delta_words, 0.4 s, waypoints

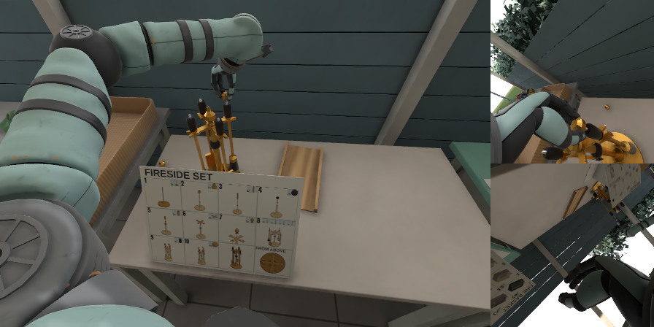R 598 384 50, 73 2 68, -68 5 73, 16, tips 13 25 105, 20 54 105, 6 53 105. L -71 351 591, 0 100 0, 73 0 -69, 16, tips 12 -25 104, 20 -54 106, 5 -52 105. Base. Head 32 44. Camera 701, -3 74 68, 100 4 0

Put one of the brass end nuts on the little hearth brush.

R right 0 tipaway 1 close 1t500501500i500500500m500500500 L left 1 down 8 close 14t502484495i499511497m500507497 B500500500 E499500
